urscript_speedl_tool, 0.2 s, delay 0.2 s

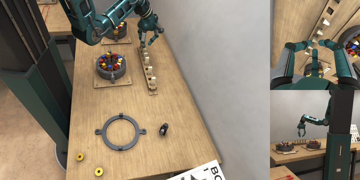R 82 549 754, 0 100 -1, -99 0 -15, 25, tips 0 -21 152, 18 10 152, -18 10 152. Base. Camera 665, 4 78 62, 100 -5 0

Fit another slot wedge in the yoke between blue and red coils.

speedl(in_tool([0.000, 0.000, 0.000, 0.00, 0.00, 0.00]), a=5)
rq_move(213)
set_thumb([0.000, 0.000, 0.000])
set_index([0.000, 0.000, 0.000])
set_middle([0.000, 0.000, 0.000])
set_base([0.000, 0.000, 0.00])
